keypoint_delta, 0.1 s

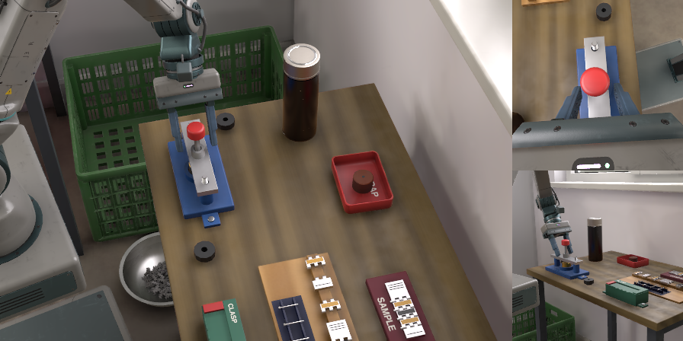R -125 1097 1039, 12 86 -49, -97 0 -23, 50. Base. Camera 1180, -1 75 66, 100 2 0

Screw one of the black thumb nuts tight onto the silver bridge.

R500459500500500500500500500 B500500500
